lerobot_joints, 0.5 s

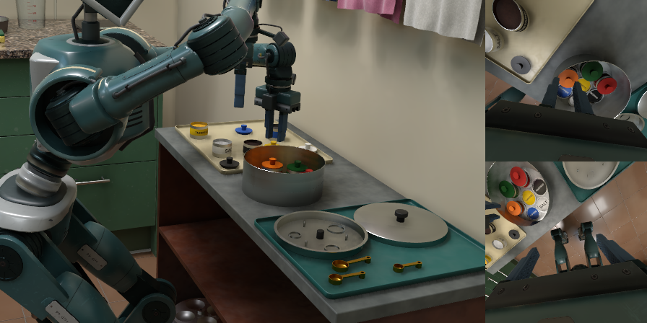R joints 122 14 -87 97 -58 96 -95, 352 8 1038, 0 0 -100, 0 -100 0, 110. L joints 86 50 -77 106 -90 100 -73, 449 223 880, 1 0 -100, 79 -62 1, 27. Torso joints 266. Base. Camera 353 -1499 1441, 1 94 -35, 100 1 6
{"right_j1.pos": 121.7, "right_j2.pos": 14.3, "right_j3.pos": -87.1, "right_j4.pos": 96.6, "right_j5.pos": -58.1, "right_j6.pos": 96.4, "right_j7.pos": -95.0, "right_grip.pos": 100, "left_j1.pos": 86.3, "left_j2.pos": 50.1, "left_j3.pos": -76.7, "left_j4.pos": 105.8, "left_j5.pos": -89.9, "left_j6.pos": 100.4, "left_j7.pos": -72.8, "left_grip.pos": 25, "t1.pos": 265.8, "forward.pos": 0.0, "left.pos": 0.0, "turn_left.pos": 0.0}

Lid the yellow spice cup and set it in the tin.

{"right_j1.pos": 121.8, "right_j2.pos": 14.2, "right_j3.pos": -86.9, "right_j4.pos": 96.3, "right_j5.pos": -57.9, "right_j6.pos": 96.7, "right_j7.pos": -95.1, "right_grip.pos": 100, "left_j1.pos": 85.5, "left_j2.pos": 64.3, "left_j3.pos": -78.8, "left_j4.pos": 101.3, "left_j5.pos": -90.8, "left_j6.pos": 97.0, "left_j7.pos": -91.3, "left_grip.pos": 25, "t1.pos": 263.7, "forward.pos": 0.0, "left.pos": -0.1, "turn_left.pos": 0.0}
